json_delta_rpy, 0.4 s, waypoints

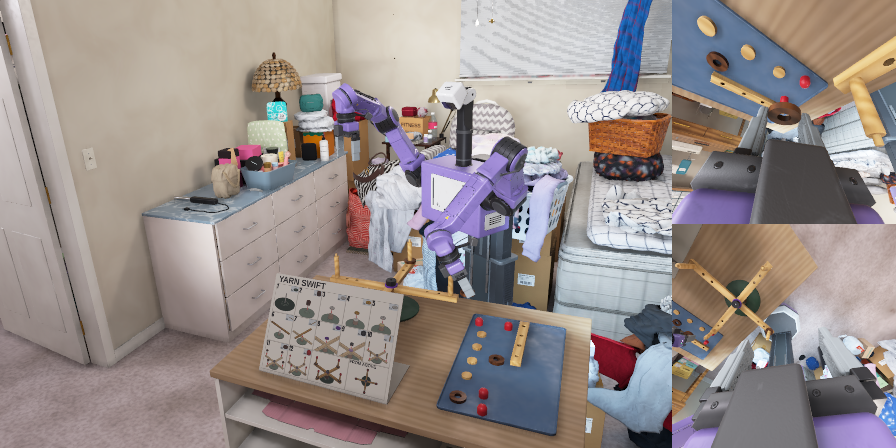R 497 -132 1338, 0 0 -100, 0 -100 0, 94. L 393 383 966, -39 24 -89, -51 -86 -1, 45. Base. Camera 1498 1486 1770, -47 -81 -34, -85 52 -6

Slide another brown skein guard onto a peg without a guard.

{"right": {"position": {"x": 0.0, "y": 0.3, "z": 0.1}}, "left": {"position": {"x": 11.4, "y": -75.3, "z": 55.5}, "rotation": {"roll": -0.2, "pitch": 0.0, "yaw": 14.7}, "grip": 0.34}}
